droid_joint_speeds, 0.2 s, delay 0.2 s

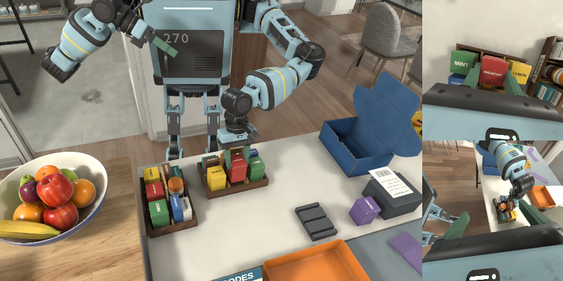R joints 73 35 -35 129 -86 78 -29, 351 -43 394, 8 81 -58, 91 18 38, 110. L joints 87 30 -87 88 -117 81 75, 548 164 111, 24 7 -97, 27 -96 0, 49. Torso joints 500. Base. Camera 1174 62 786, -73 2 -68, 1 100 1

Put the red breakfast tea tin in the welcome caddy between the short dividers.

[0.00, 0.00, 0.00, 0.00, 0.00, 0.00, 0.00, 0.00, -0.08, -0.02, -0.03, -0.06, -0.07, -0.09, -0.01, 0.64, 0.000, 0.000, 0.000, 0.00]
